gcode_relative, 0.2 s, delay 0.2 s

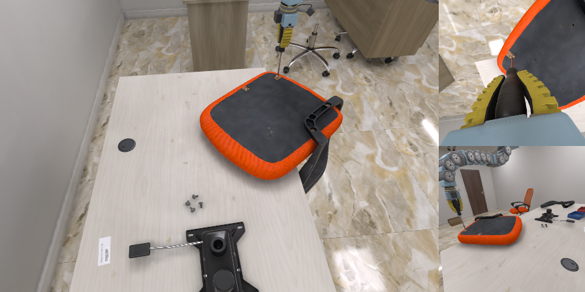R 797 -65 248, 0 0 -100, -96 27 0, 18. Base. Camera -20 592 854, 57 -25 -78, -43 -90 -2

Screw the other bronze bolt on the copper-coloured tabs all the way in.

G91 G1 X-0.2 Y-0.6 Z-0.9 A-0.5 B-0.1 C15.1 S4.3
